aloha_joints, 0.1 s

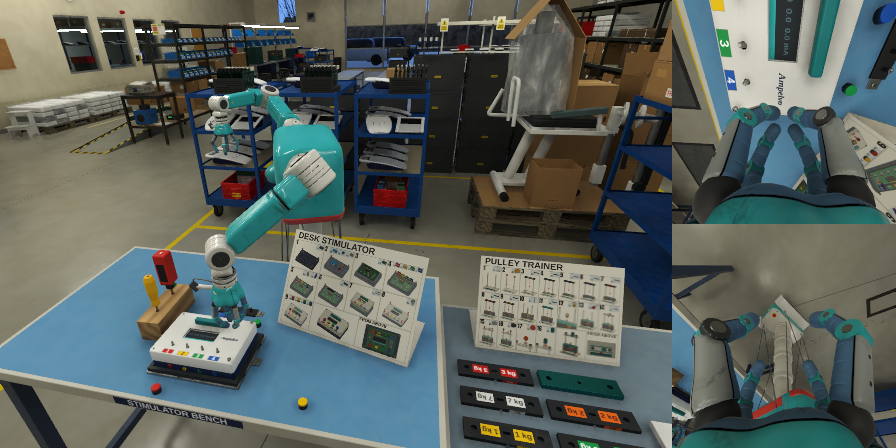R joints 110 93 -93 119 -66 89 45, 359 -360 322, -1 0 -100, -100 -1 1, 72, tips 0 -43 123, 43 0 123, 0 43 123, -43 0 123. L joints 48 116 -84 100 -69 55 -72, 260 646 129, 1 0 -100, 48 -88 0, 16, tips 0 15 123, 15 0 124, 0 -15 123, -16 0 123. Torso joints 554. Base. Camera 82 1438 800, -12 -88 -45, -99 15 -2
[0.836, 2.028, -1.458, 1.752, -1.204, 0.956, -1.257, 0.13, 0.000, 0.015, 0.123, 0.015, 0.000, 0.124, 0.000, -0.015, 0.123, -0.016, 0.000, 0.123, 1.912, 1.623, -1.624, 2.081, -1.148, 1.561, 0.792, 0.57, 0.000, -0.043, 0.123, 0.043, 0.000, 0.123, 0.000, 0.043, 0.123, -0.043, 0.000, 0.123, 0.554, 0.000, 0.000, 0.000]

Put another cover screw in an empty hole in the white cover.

[0.808, 2.056, -1.421, 1.975, -1.324, 0.903, -0.962, 0.12, 0.000, 0.014, 0.123, 0.014, 0.000, 0.124, 0.000, -0.014, 0.123, -0.015, 0.000, 0.123, 1.912, 1.623, -1.624, 2.082, -1.148, 1.561, 0.792, 0.57, 0.000, -0.043, 0.123, 0.043, 0.000, 0.123, 0.000, 0.043, 0.123, -0.043, 0.000, 0.123, 0.554, 0.000, 0.000, 0.000]
